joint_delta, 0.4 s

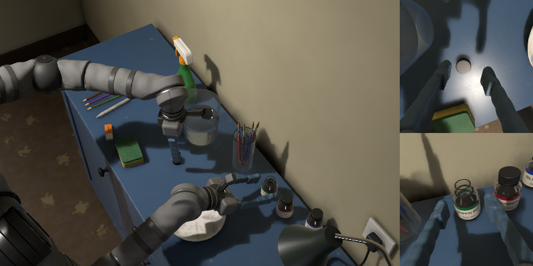R joints 8 -2 8 102 148 51 3, 661 -359 850, 87 -31 -38, -34 -94 -1, 58. L joints 76 -5 -83 56 -141 105 151, 592 -101 869, 4 -3 -100, -83 -55 -1, 50. Camera -57 -838 2131, 45 45 -77, 69 -72 -2

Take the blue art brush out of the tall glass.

R480531518655585683472500 L561508490597530400228463
